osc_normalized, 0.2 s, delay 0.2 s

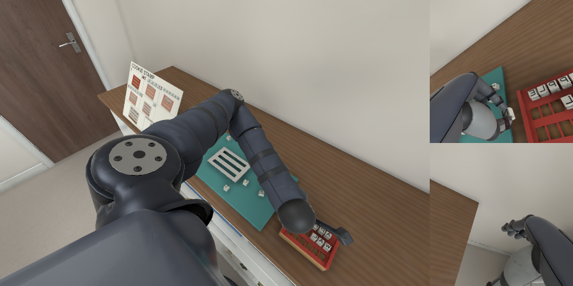R 486 -199 471, 0 0 -100, 100 0 0, 96, tips 15 -12 123, 21 106 124, 4 106 125, -13 107 122, -28 104 102. L 419 143 84, 4 3 -100, -89 -46 -4, 3, tips 15 -34 124, 16 -58 126, 7 -45 64, -10 -43 57, -22 -41 51. Base. Head 59 47. Camera 92 68 652, 35 58 -73, 85 -52 0

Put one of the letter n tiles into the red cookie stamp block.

[0.000, 0.000, 0.000, 0.000, 0.000, 0.000, -1.00, 0.000, 0.000, 0.000, 0.000, 0.000, 0.000, 0.000, 0.000, 0.000, 0.000, 0.000, 0.000, 0.000, 0.000, 0.000, 0.040, -0.146, -0.031, -0.003, 0.014, -0.094, 1.00, 0.012, -0.004, 0.000, 0.000, 0.000, 0.000, 0.000, 0.000, -0.006, -0.006, 0.001, -0.005, -0.002, -0.006, 0.001, 0.000, 0.000, 0.000, 0.000, 0.000]
